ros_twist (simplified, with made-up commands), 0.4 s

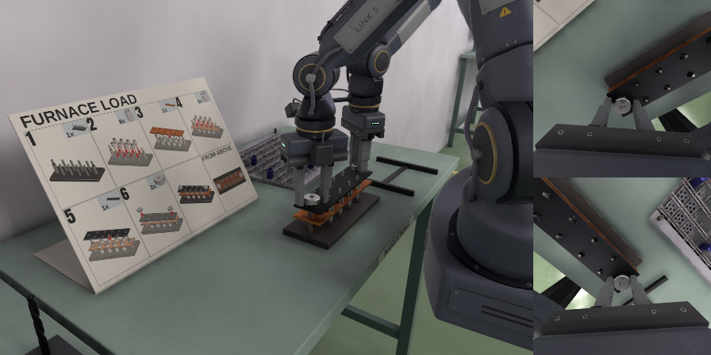R 363 -124 88, 0 1 -100, 71 -70 -1, 29. L 382 82 87, 0 0 -100, -67 -74 0, 38. Base. Camera 100 716 418, 47 -79 -39, -86 -51 -1

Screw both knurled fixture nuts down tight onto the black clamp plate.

right_twist: {linear: {x: -0.001, y: 0.002, z: -0.002}, angular: {x: 0.00, y: -0.02, z: -0.06}}
right_gripper: {position: 0.000}
left_twist: {linear: {x: 0.000, y: 0.001, z: 0.001}, angular: {x: 0.00, y: 0.00, z: -0.06}}
left_gripper: {position: 0.000}
cmd_vel: {linear: {x: 0.000, y: 0.000}, angular: {z: 0.000}}
